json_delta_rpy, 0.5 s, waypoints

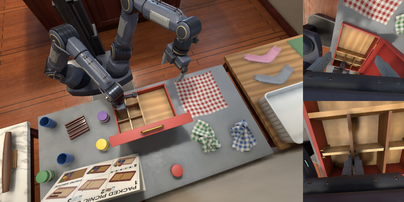R 390 120 860, 0 0 -100, 100 0 0, 5. L 380 406 1112, 6 -20 -98, 96 26 0, 110. Base. Camera 745 204 1730, -37 10 -93, 30 95 -2

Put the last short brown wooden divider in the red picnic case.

{"right": {"position": {"x": -0.7, "y": 0.0, "z": -13.3}, "grip": 0.00}, "left": {"position": {"x": -0.1, "y": 0.0, "z": 0.0}}, "base": {"forward": 0.1, "left": -0.1, "turn_left": 0.0}}
